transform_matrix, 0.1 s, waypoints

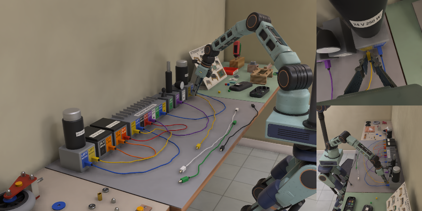R 640 -333 51, 39 0 -92, 1 -100 0, 12. Base. Camera -190 1489 661, 48 -81 -33, -86 -50 -3
matrix: 0.923 0.011 0.385 0.640 0.012 -1.000 0.000 -0.333 0.385 0.004 -0.923 0.051; gripper: 0.012
base: 0.000 0.000 0.000

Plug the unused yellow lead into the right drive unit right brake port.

matrix: 0.926 0.003 0.377 0.646 0.005 -1.000 -0.005 -0.335 0.377 0.006 -0.926 0.052; gripper: 0.000
